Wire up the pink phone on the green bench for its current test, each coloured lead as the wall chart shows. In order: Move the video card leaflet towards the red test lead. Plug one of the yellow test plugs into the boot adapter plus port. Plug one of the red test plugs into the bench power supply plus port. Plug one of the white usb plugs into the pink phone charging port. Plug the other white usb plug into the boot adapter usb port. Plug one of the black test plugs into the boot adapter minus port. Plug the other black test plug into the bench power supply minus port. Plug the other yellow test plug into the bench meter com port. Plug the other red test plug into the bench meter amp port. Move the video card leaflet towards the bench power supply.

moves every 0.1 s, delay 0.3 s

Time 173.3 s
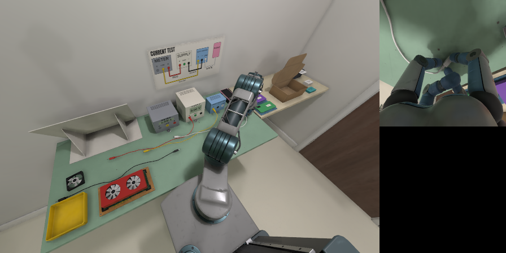C551 R602678421505600492586500550012t500486658i535500657m500517657r524500598e563584372 E472551

Rt500507497m500491497
Rt500507496m500490496
Rt500508495m500489495
Rm500487494
hold
hold
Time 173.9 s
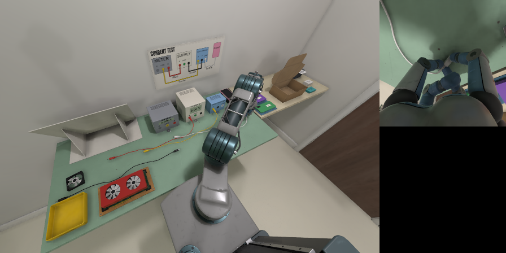C551 R602678421505600492586500550002t500490658i535500657m500511657r524500598e563584372 E472551

R499496500
R499491500
R500488500t500501500m500494496
R500487500m500491494
R500487500t500502500m500489494
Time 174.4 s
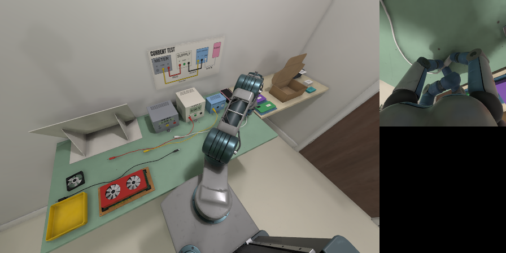C551 R602678421505600492586500550001t500490657i536500657m500510658r524500598e562584371 E472551

R500488500t500505498m500487492
R500493500t500507497m500485491
Rt500510495
R500500500
hold
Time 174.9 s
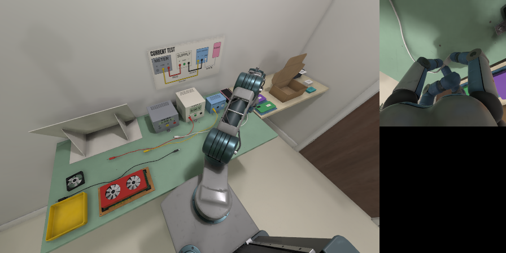C551 R602671421505600491586500551001t500488659i536500657m500508656r524500598e562581370 E472551

Rt500503498i492500500m500497499
Rt500505497m500496498
Rt500508495i494500500m500493496
Rt500510494i492500499m500491494
Rt500511494i489500498m500488493
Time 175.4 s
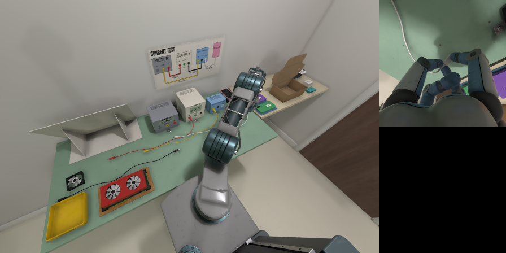C551 R602671421505599491586500551001t500488659i535500658m500508656r524500598e562581370 E472551

Rt500512493i487500496m500486491
hold
hold
hold
hold
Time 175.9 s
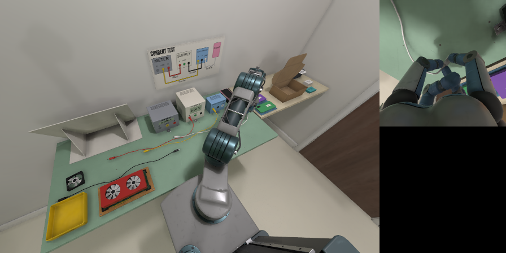C551 R602671421505599491586500551000t500489657i531500659m500508656r524500598e562581370 E472551

R500499502504500503500
R500498505507501506500
R501497506510502508500
R502497508513503510500
R501497509515503512500
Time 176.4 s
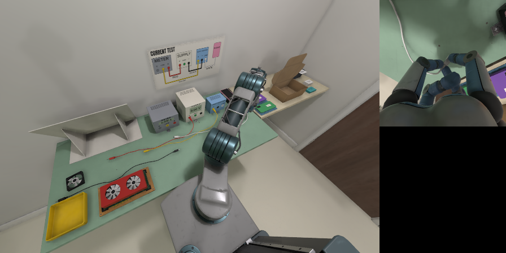C551 R602671422502600495586501551000t500490657i531500659m500508656r524500598e562581369 E472551

R501497509516503513500
R501497510517503513500
R501497510517503513500
R501497509516503513500
R501498509515502513500
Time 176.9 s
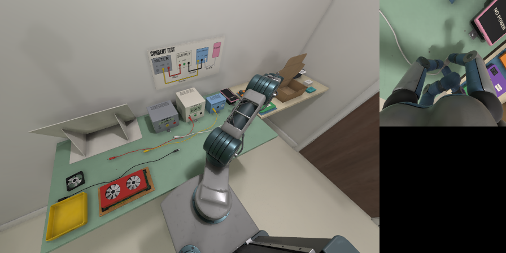C551 R602669427485597519588505547000t500490657i531500659m500508656r524500598e572580362 E472551

R499500512512502511500
R496502516510502508500
R492506518
R491507517
R495505511
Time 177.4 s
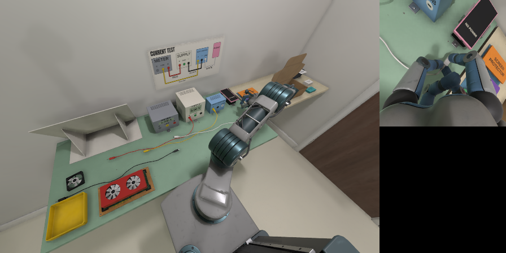C551 R601668434468585542589511545000t500490657i531500659m500508656r524500598e585585357 E472551

hold
hold
hold
R495498505502500501500
R492497510503500502500
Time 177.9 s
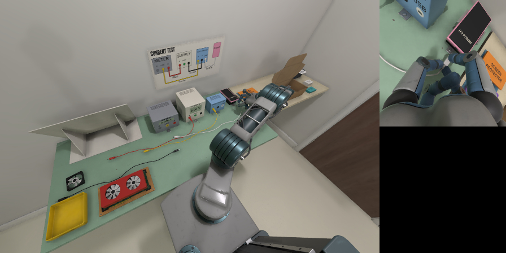C551 R599670440466582545589512545000t500490657i531500659m500508656r524500598e586590360 E472551

R493500509502500502500
R497504506
R500505504
R500505503
R500504503
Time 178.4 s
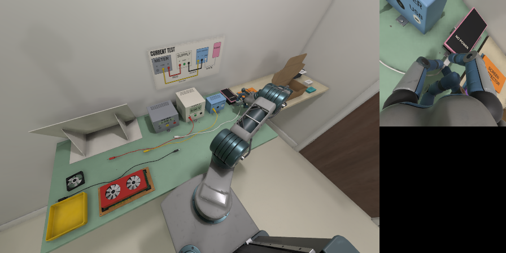C551 R596670443464580548588513545000t500490657i531500659m500508656r524500598e586591360 E472551

R499504504
R498502505
R498500504
R498499503
hold
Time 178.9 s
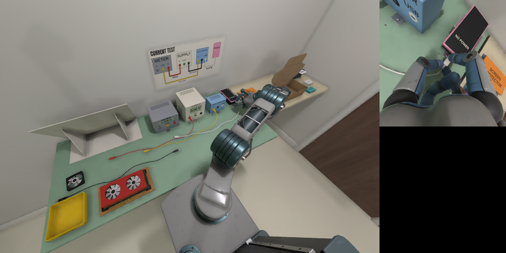C551 R596673445464580548588513545000t500490657i531500659m500508656r524500598e586594362 E472551

Rt500501501i503500500m500496499
Ri505500500m500493497
Rt500502501i507500501m500490496
Rt500504500m500489495
Rt500507498i500500501m500488494
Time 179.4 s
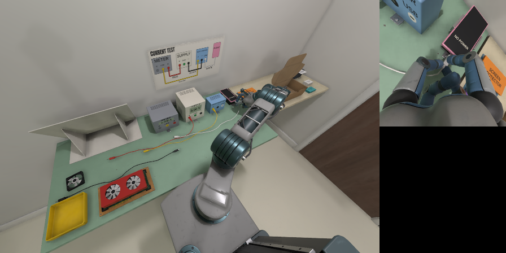C551 R596673445464580548589513545001t500489658i527500657m500509656r524500598e586594362 E472551

Rt500509495i497500500m500487492
R497499505
R497499506
R496499507
Rt500504497m500498498
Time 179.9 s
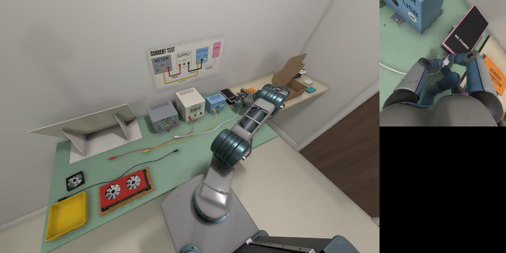C551 R596673445464581547589513545000t500488659i530500658m500507656r524500598e586594362 E472551

R496499506501500500500t500506495i498500499m500497497
Rt500508494m500496496
Rt500510494m500493495
Rt500511495i499500500m500491495
R496500505t500511497i500500501m500490496
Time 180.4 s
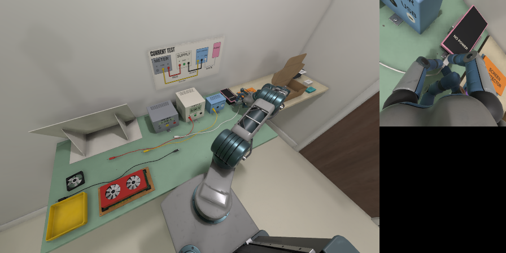C551 R596672446464581547589513544000t500489657i529500657m500508655r524500598e587595363 E472551

hold
R496500504
R497500504
R498500503
R499500502
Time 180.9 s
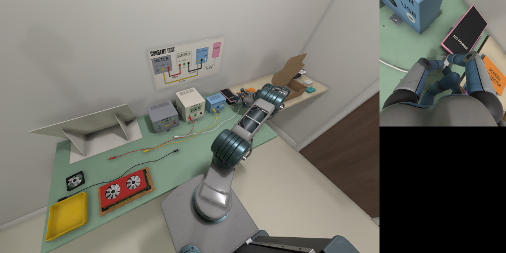C551 R596672446464580548589513544000t500492658i529500658m500510657r524500598e587595363 E472551

hold
R500500502
hold
R499500502
hold
Rt500490500i499500499m500507500
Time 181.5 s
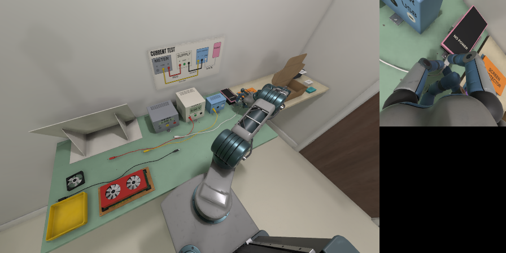C551 R597672446464580548589513545000t500492658i529500658m500510657r524500598e587595362 E472551

Rt500491499i499500498
Rt500491499
Rt500493500m500506500
Rt500498501i501500500m500503500
Ri501500501m500501500
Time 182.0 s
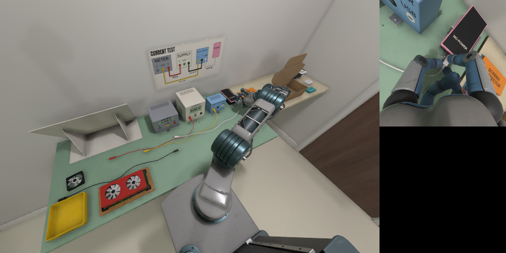C551 R596672446464580548589513545012t500484657i528500657m500515657r524500598e587595362 E472551

Rt500502500
Rt500501500m500499501
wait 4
R499499500503500498500
R498499499507501494500
R498498498510501491500
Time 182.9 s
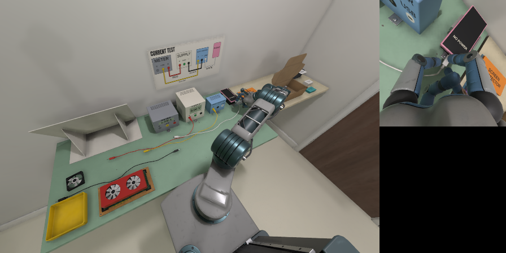C551 R596672446464580548589513545017t500482657i529500657m500518658r524500598e587595362 E472551

R498498497511501490500
R500499497509501491500
R499499497507501493500e486490495
R499499499504500496500
R500500500
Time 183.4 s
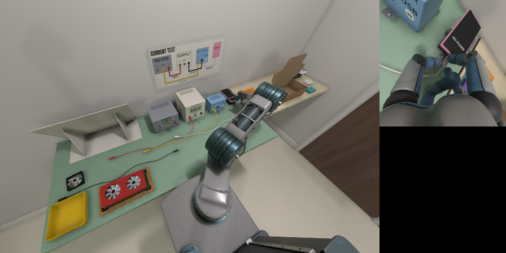C551 R596672446474576559590497544017t500482657i529500657m500518658r524500598e580586360 E472551

hold
hold
Rt500509500i502500500m500491498
hold
Rm500491498
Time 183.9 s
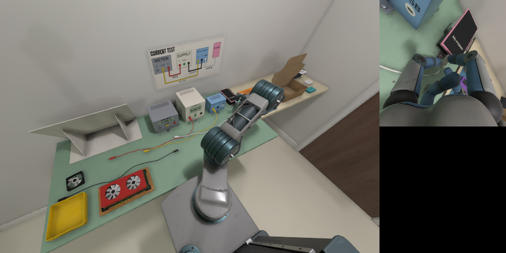C551 R596672445479574564589488543017t500482657i529500657m500518658r524500598e576583359 E472551

Rm500492497
Rt500504499m500490496
Rt500505498m500489495
Rt500507497m500489495
Rt500508495m500489494
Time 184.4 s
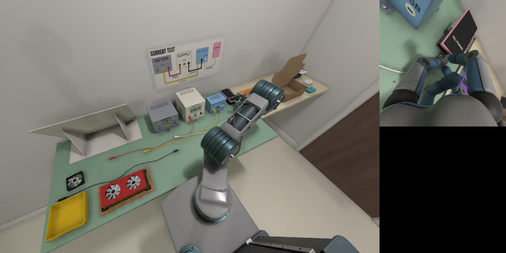C551 R596671445479574564589488543002t500489658i531500657m500510657r524500598e577583359 E472551

Rt500510494m500489493
Rt500510493
hold
Rt500497502m500500499
Rt500488503i504500500m500507500
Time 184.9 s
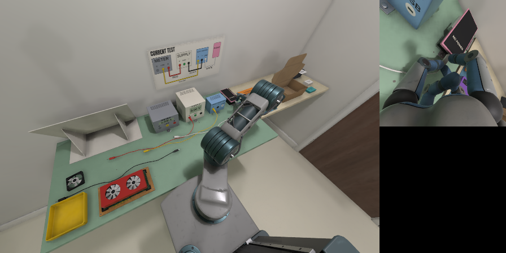C551 R596671445479574564589488544000t500492657i531500657m500505655r524500598e577583359 E472551

Rt500491498
Rt500491498m500507500
Rt500490500m500508501
Rt500494502m500510502
Rt500499501
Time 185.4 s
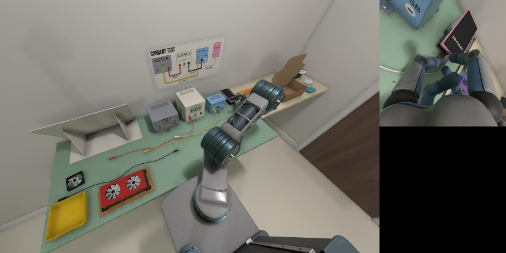C551 R596671445479574564589488544007t500483657i533500657m500510655r524500598e577583359 E472551

Rm500505502
hold
hold
hold
hold
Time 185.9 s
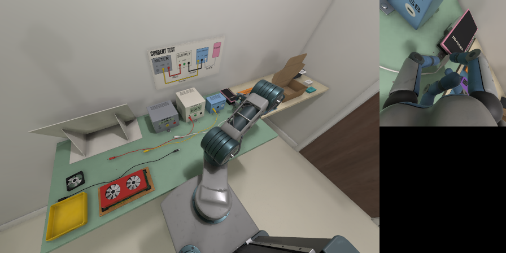C551 R596671445479574564589488544025t500477657i534500657m500521657r524500598e577583359 E472551

hold
hold
R499500500
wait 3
R500501501499500502500
R500503501498500504500
R500504501498500505500
R500504501498500505500
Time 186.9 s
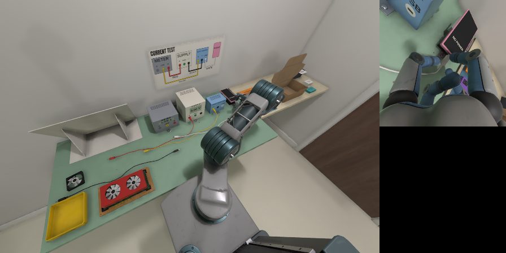C551 R596671445479574564589488544025t500477657i534500657m500522658r524500598e576583359 E472551

R500505501498500505500
R501504501498500504500
R501503500499500503500
hold
hold
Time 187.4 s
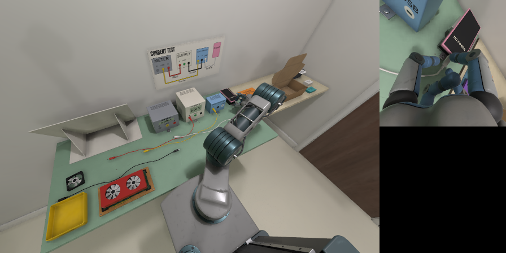C551 R596674446472574561590498544025t500477657i534500657m500522658r524500598e580588360 E472551

hold
hold
hold
R501499500
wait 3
Rt500509501m500493500
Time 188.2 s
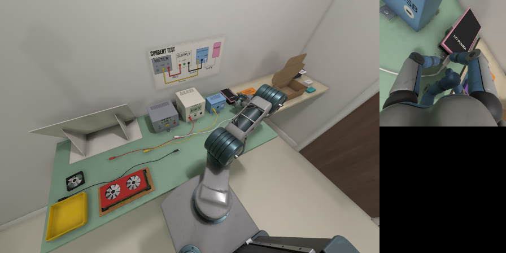C551 R596674446471574561590500544025t500477657i534500657m500522658r524500598e582589360 E472551

hold
Rt500511500m500493500
Rm500491498
Rt500505499m500490497
Rt500506498m500489496
Rt500508497m500489495
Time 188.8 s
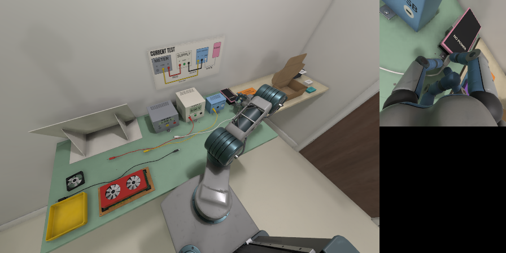C551 R596674446471574560590500544008t500488658i534500657m500515658r524500598e582589360 E472551

Rt500509496
Rt500510495
Rt500511494
Rt500511493
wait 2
R499499501500501498500
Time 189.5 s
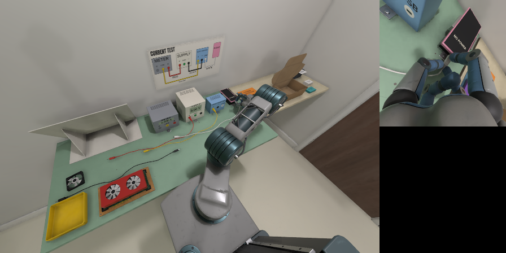C551 R596674446471574560590500544003t500490658i534500657m500512658r524500598e582589360 E472551

R498497501501501497500
R497496500502500496500
R498496501502500496500
R497496502502500497500
R497496503502500497500
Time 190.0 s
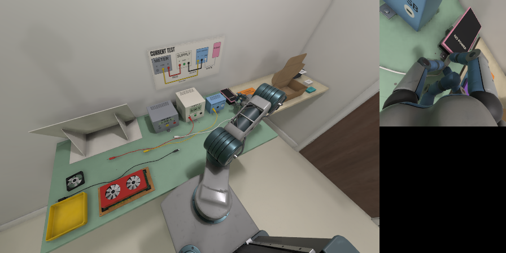C551 R596674446473574561590498543001t500492656i534500657m500513658r524500598e581588360 E472551

R496497504
R495499506
R494499508
R493499509t500497502
R493499509t500494504
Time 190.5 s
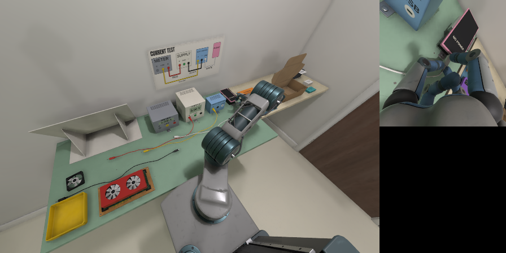C551 R596672446477574563590492543001t500493656i534500657m500513658r524500598e578585359 E472551

Rt500493505
Rt500495504
Rt500500501
Rt500507496
R494500504
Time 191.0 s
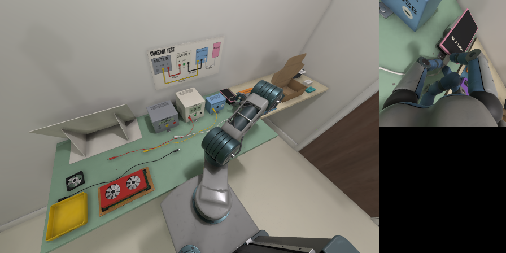C551 R595672447477574563590492543003t500487659i534500657m500510657r524500598e577585360 E472551

R496500502
R498500500t500511494
R499500498t500516491
R501500497t500520488
R502499498t500519488
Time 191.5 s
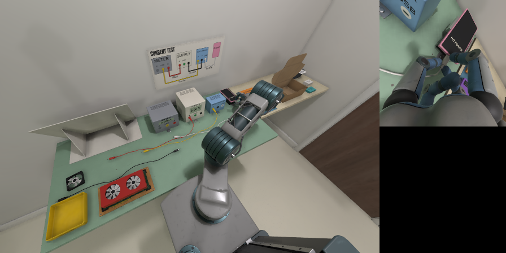C551 R596672447477574563590492542005t500484660i534500657m500509656r524500598e577585360 E472551

Rt500518489
Rt500514492
hold
hold
R500500502
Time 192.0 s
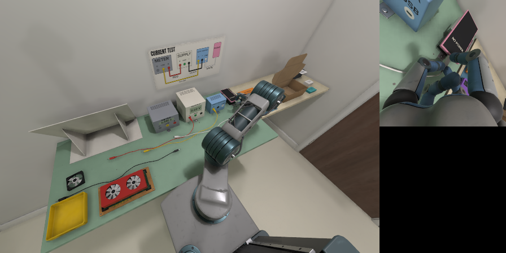C551 R596672446477574563590491543000t500496654i534500657m500515659r524500598e578585359 E472551

R499500504
R498500506
R497500508t500491505
R497500508t500485507
R495501507t500481509
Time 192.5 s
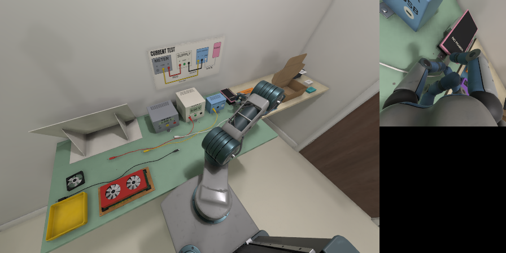C551 R596672446477574563590492543000t500497654i534500657m500516659r524500598e578585360 E472551

R493502505t500483507
R494501503t500491505m500496498
R498501498t500507498
R499501498t500513495
R499501499t500511495
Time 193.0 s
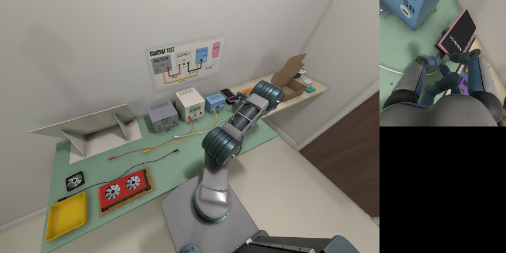C551 R595671448477574563590491543006t500478663i534500657m500503653r524500598e577585360 E472551

R500501500t500512493
R501500500t500516490
Rt500499496i498500500m500507500
R501501500t500491498m500507500
Rt500487501m500507500
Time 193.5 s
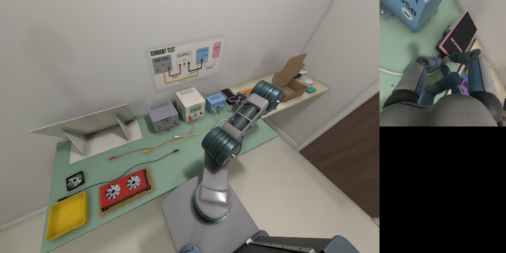C551 R595672447477574563590491543001t500486660i534500657m500506655r524500598e577585360 E472551

Rt500483503m500508501
Rt500488504m500509501
Rt500497502m500508502
Rt500504500
Rt500506499m500502501
